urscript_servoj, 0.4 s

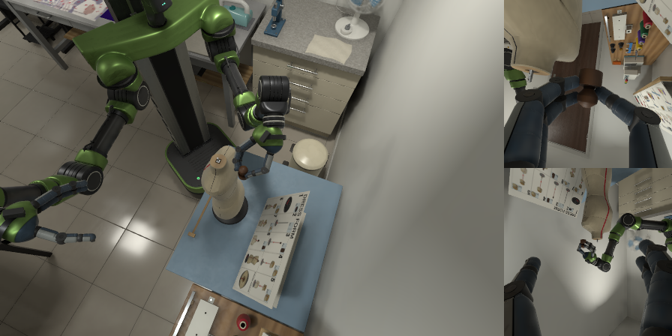R joints 51 85 70 77 -103 -139, 554 -486 1328, 23 85 -47, -97 22 -9, 126, tips 0 -73 146, 12 72 147, -12 71 147. L joints -16 77 83 18 -99 -119, 682 -103 1266, 10 -82 -57, 99 15 -5, 17, tips 0 17 144, 12 -18 146, -12 -17 146. Torso joints 392. Base. Camera 928 -276 1921, -33 27 -91, 62 79 1
servoj([0.8985, 1.4793, 1.2153, 1.3423, -1.8009, -2.4303]) # right
rq_move(0) # right
set_thumb([0.000, -0.073, 0.146]) # right
set_index([0.012, 0.072, 0.147]) # right
set_middle([-0.012, 0.071, 0.147]) # right
servoj([-0.2875, 1.3502, 1.4425, 0.3147, -1.7197, -2.0684]) # left
rq_move(220) # left
set_thumb([0.000, 0.017, 0.144]) # left
set_index([0.012, -0.018, 0.146]) # left
set_middle([-0.012, -0.017, 0.146]) # left
set_torso([0.392])
set_base([0.000, 0.000, 0.0000])

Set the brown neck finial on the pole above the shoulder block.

servoj([0.8973, 1.4797, 1.2143, 1.3406, -1.8005, -2.4309]) # right
set_index([0.012, 0.073, 0.147]) # right
set_middle([-0.012, 0.072, 0.147]) # right
servoj([-0.3623, 1.3922, 1.5351, 0.3951, -1.8700, -2.0535]) # left
rq_move(249) # left
set_thumb([0.000, -0.002, 0.135]) # left
set_index([0.012, 0.000, 0.139]) # left
set_middle([-0.012, 0.000, 0.140]) # left
set_base([0.000, 0.000, -0.0006])
